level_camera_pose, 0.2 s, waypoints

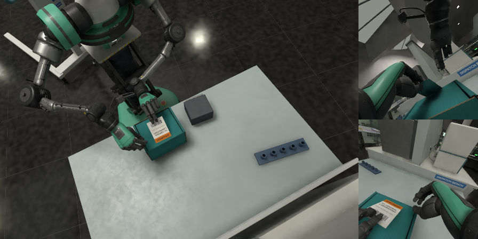R -237 898 346, 44 89 8, 48 -16 -86, 7, tips 15 36 124, 24 57 125, 6 57 125, -10 40 66, -21 39 60. L -197 913 449, 44 43 -79, -20 90 38, 0, tips 15 -42 124, 24 -52 126, 6 -53 125, -10 -43 56, -22 -42 50. Base. Camera 1099, -8 89 44, 100 9 0
R441724337544589508548484414007t500500500i500500500m500500500r500500500l500500500 L451728362544543421480590538000t500500500i500500500m500500500r500500500l500500500 B500500500

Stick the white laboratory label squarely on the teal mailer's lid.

Rt500501500 L449733365544543421480590538000t502493498i498505498m500504498r500501500l501500500
